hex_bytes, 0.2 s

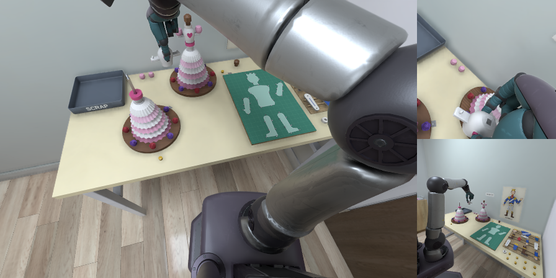R -123 284 457, 0 100 0, -39 0 92, 17, tips 15 23 124, 15 66 126, 7 45 63, -10 43 56, -22 42 51. Base. Camera 546, 0 86 52, 100 0 0

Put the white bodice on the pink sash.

9F27A16E481780689BFB1800800800800800800800800800800800800800800800800800800
